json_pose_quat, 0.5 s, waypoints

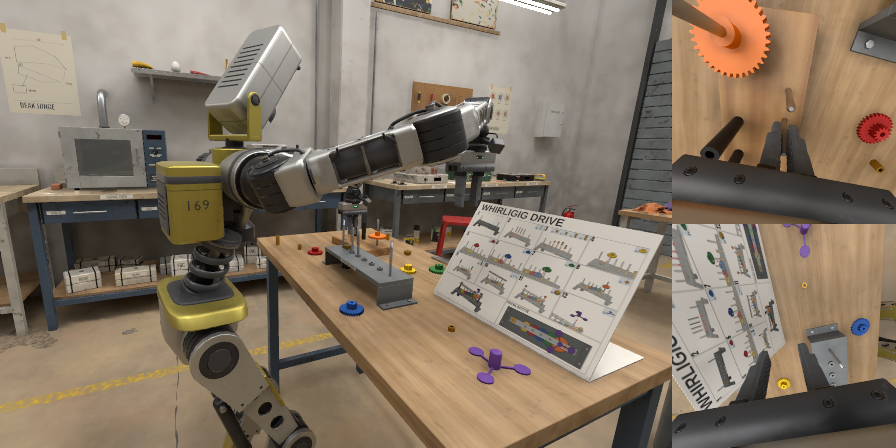R 500 -320 288, 0 0 -100, -99 14 0, 36. L 598 268 75, 0 0 -100, -99 15 0, 9. Base. Camera -225 -824 407, 55 81 -22, 83 -56 2
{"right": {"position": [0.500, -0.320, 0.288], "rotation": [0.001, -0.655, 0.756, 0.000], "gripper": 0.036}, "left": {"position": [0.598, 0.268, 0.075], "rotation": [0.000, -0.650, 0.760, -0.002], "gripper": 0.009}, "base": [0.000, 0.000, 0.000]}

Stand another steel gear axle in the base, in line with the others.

{"left": {"position": [0.598, 0.268, 0.089], "rotation": [0.000, -0.650, 0.760, 0.000], "gripper": 0.000}}
